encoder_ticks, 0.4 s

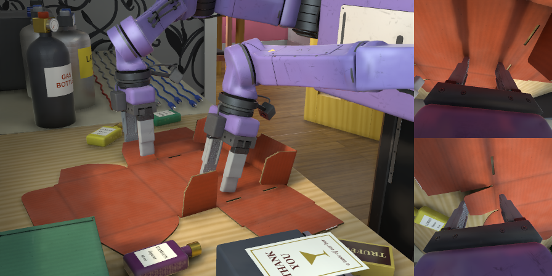R joints 103 38 69 83 -48 -90 68, 572 -188 762, 0 7 -100, 0 100 7, 71. L joints 93 21 81 100 -76 -94 110, 499 3 748, 27 0 -96, 0 100 0, 60. Torso joints 571. Base. Camera 910 651 1119, -48 -80 -36, -86 51 0
3217,2480,2832,2996,1499,1022,2823,71,3106,2283,2966,3181,1185,977,3296,60,571,0,0,2048

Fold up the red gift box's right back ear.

3211,2492,2907,2986,1581,1044,2792,53,3088,2280,2960,3169,1170,992,3282,60,569,0,0,2048
